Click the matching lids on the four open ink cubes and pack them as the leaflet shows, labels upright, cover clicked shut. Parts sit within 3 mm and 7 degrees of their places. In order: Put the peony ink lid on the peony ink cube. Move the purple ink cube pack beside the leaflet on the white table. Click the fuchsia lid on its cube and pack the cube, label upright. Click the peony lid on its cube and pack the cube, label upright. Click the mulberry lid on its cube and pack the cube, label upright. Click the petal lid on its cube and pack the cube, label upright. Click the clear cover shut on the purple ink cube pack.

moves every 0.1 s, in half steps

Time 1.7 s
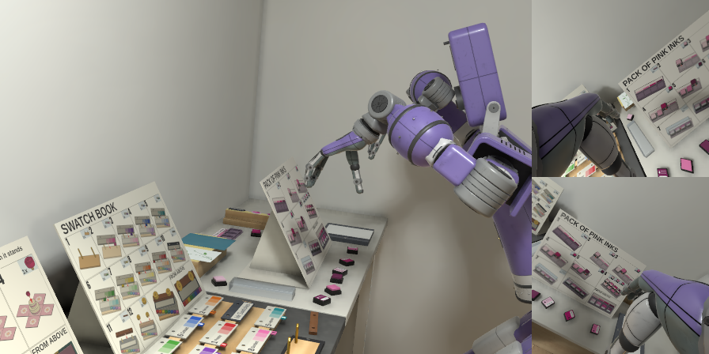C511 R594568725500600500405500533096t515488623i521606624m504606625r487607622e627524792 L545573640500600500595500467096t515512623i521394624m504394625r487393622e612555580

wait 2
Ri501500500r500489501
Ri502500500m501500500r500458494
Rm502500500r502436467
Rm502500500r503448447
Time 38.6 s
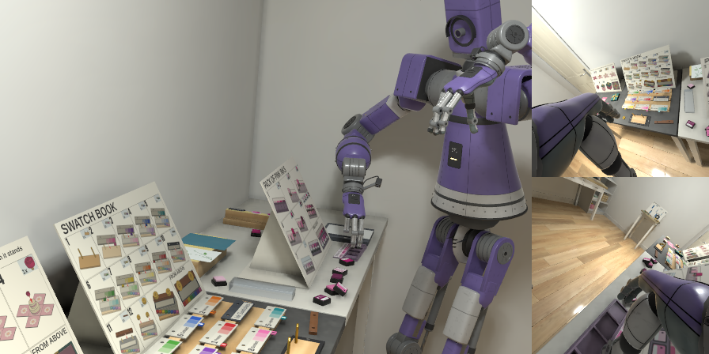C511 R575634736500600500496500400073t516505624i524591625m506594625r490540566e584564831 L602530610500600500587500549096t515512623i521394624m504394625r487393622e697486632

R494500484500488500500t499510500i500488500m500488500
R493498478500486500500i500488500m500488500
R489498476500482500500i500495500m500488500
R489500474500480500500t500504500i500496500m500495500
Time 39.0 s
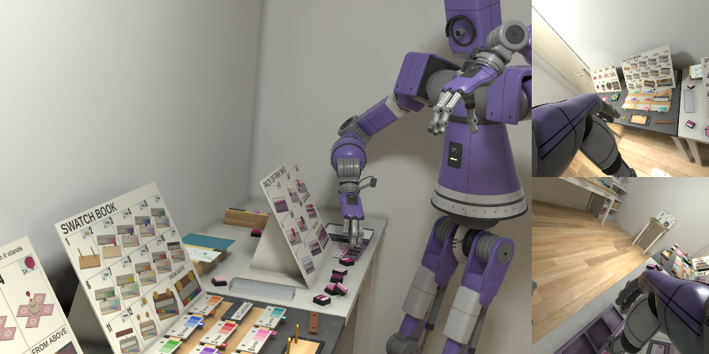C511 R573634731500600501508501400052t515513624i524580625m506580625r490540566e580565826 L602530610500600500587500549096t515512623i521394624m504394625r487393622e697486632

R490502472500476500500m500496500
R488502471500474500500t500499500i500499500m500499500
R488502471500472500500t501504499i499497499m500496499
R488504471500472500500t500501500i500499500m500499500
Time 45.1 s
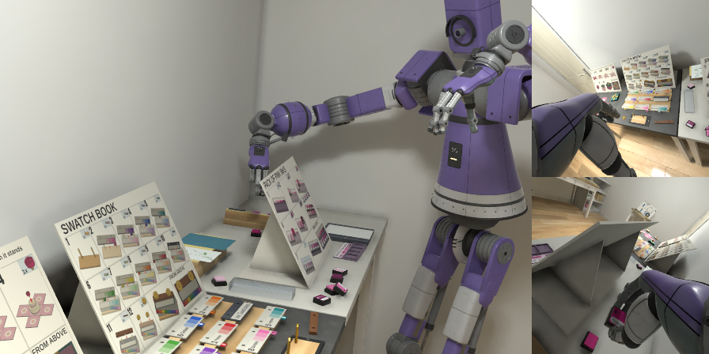C511 R502611767501600501498501400027t516527624i524569625m506569625r490543555e564549821 L602530610500600500587500549096t515512623i521394624m504394625r487393622e698486632

R496598502
R499580502
R500556500502500501500
R500534500
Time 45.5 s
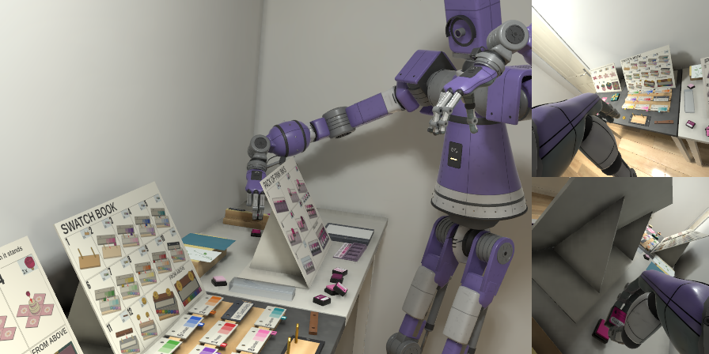C511 R502628767501600500497500400027t516527624i524569625m506569625r490543555e564557813 L602530610500600500587500549096t515512623i521394624m504394625r487393622e697486632

R500516500
R500506500
hold
hold
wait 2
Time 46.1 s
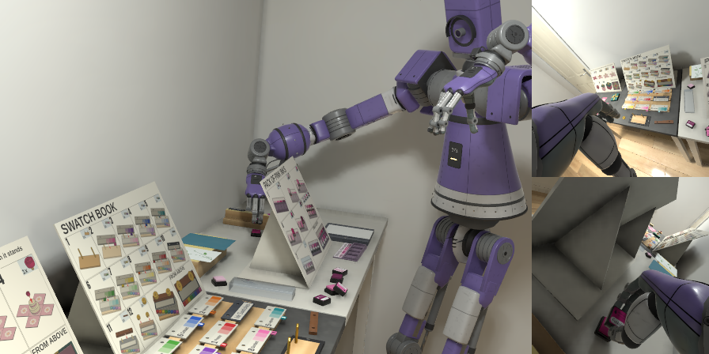C511 R502631767500600500498500400027t516527624i524569625m506569625r490543555e564558812 L602530610500600500587500549096t515512623i521394624m504394625r487393622e697486632

R499510502
R499520502
R500528500
R500528500
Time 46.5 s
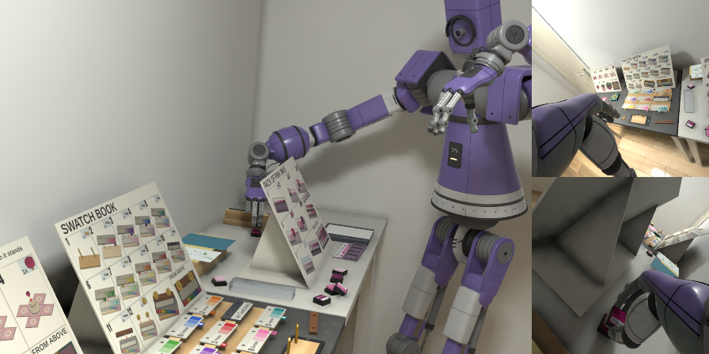C511 R501635767500600500498500400027t516527624i524569625m506569625r490543555e563559809 L602530610500600500587500549096t515512623i521394624m504394625r487393622e697486632

R500524500
R500518500
R500516500
R500514500
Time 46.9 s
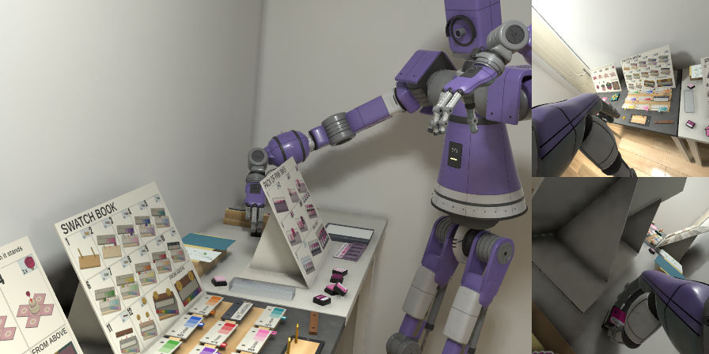C511 R501640767500600500498500400027t516527624i524569625m506569625r490543555e563561806 L602530610500600500587500549096t515512623i521394624m504394625r487393622e697486632

R500514500
R500514500t502531488
R500518500
R500522500
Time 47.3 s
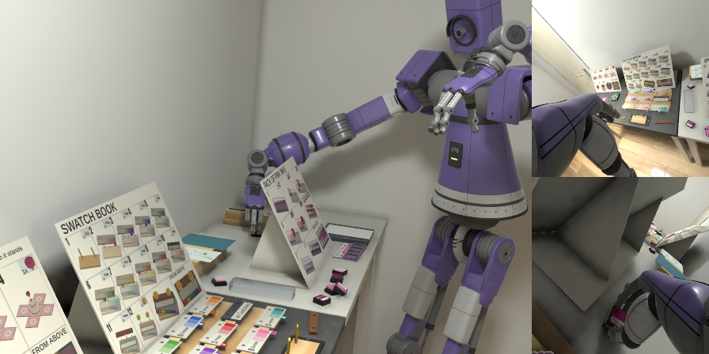C511 R501641767500600500497500400027t516527624i524569625m506569624r490543555e563561803 L602530610500600500587500549096t515512623i521394624m504394625r487393622e697486632

hold
R502520501t503532487
hold
R502520504
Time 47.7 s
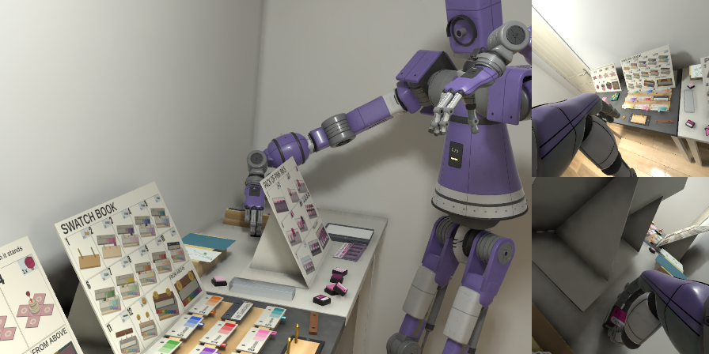C511 R501641767500600500497500400027t516527624i524569625m506568624r490543555e562562802 L602530610500600500587500549096t515512623i521394624m504394625r487393622e697486632

hold
hold
hold
R503510502
R503500502
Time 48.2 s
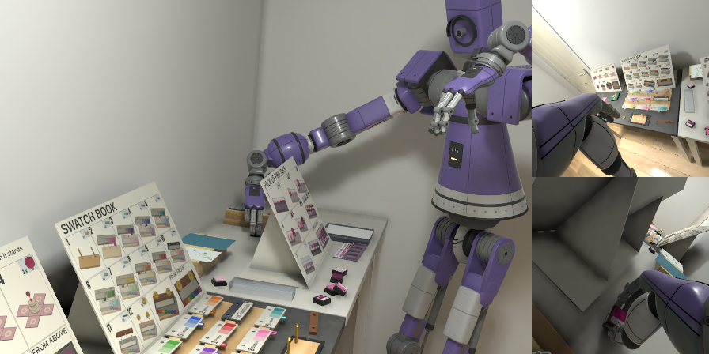C511 R501641767500600500498500400027t516527624i524569625m506569624r490543555e562562803 L602530610500600500587500549096t515512623i521394624m504394625r487393622e697486632

R502492504
R503482502
R503472499
R502472501
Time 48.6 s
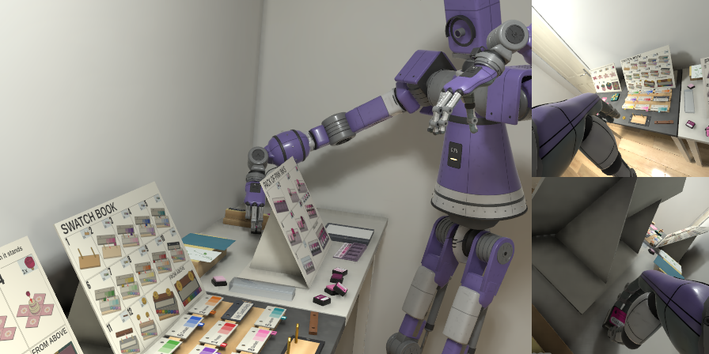C511 R501638767500600500498500400027t516527624i524569625m506569624r490543555e563561808 L602530610500600500587500549096t515512623i521394624m504394625r487393622e698486632

R500484500
hold
hold
hold
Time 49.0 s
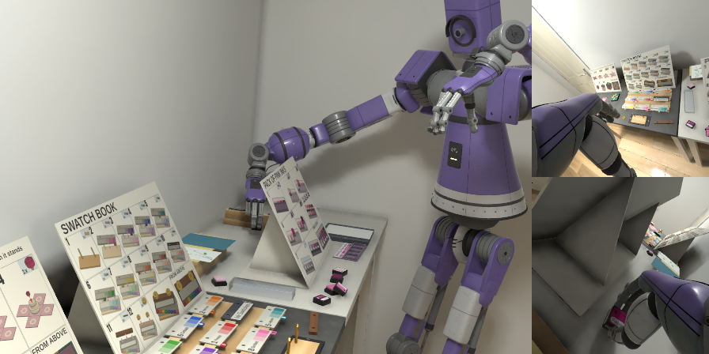C511 R501635767500600501498501400027t516527624i524569625m506569624r490543555e564560809 L602530610500600500587500549096t515512623i521394624m504394625r487393622e698486632

R503496502500504500500e502492516
R505488503500512500500
R511482509500526500500
R516480513500538500500
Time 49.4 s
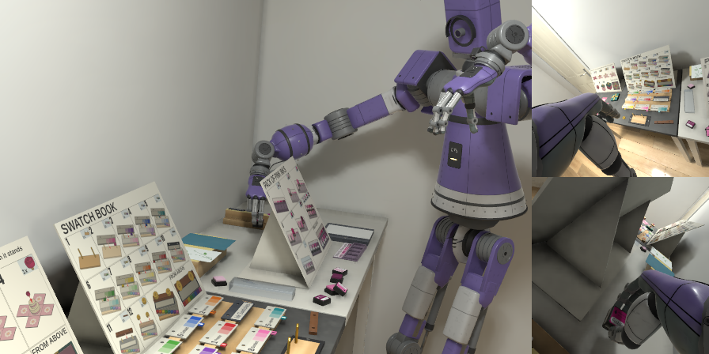C511 R503632768500600501484501401027t516527624i524569625m506569624r490543555e566558816 L602530610500600500587500549096t515512623i521394624m504394625r487393622e698486632

R522480514500548500500
R526482515500552500500
R525484514497550501500
R523486512497546501500
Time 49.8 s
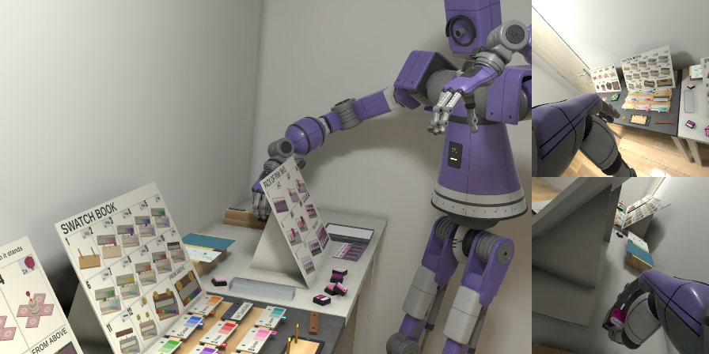C511 R508628772500600501449500414027t516527624i524569625m506569624r490543555e572551831 L602530610500600500587500549096t515512623i521394624m504394625r487393622e697486632

R520490510498540499500
R519492508498538499500
R519492508498536499500
R521494509499534497500
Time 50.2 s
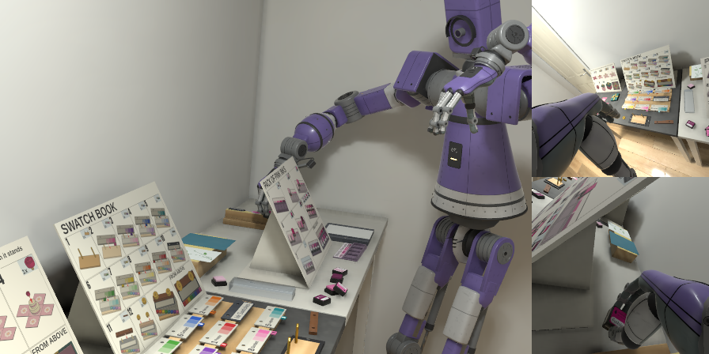C511 R512626774500600500428500431027t516527624i524569625m506569624r490543555e575545837 L602530610500600500587500549096t515512623i521394624m504394625r487393622e697486632

R520492510501538498500
R522492510500540500500
R528492511500546500500
R536492511500552500500
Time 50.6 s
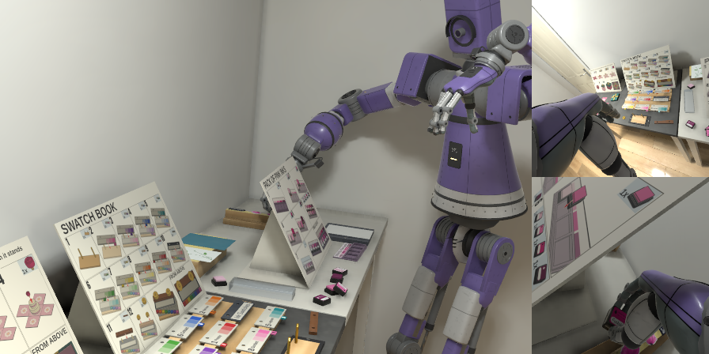C511 R518625776501600500410501456027t516527624i524569625m506569624r490543555e579543841 L602530610500600500587500549096t515512623i521394624m504394625r487393622e697486632

R546492511500562500500e514500511
R559492512500568500500
R578496508500568500500
R594502502500560500500
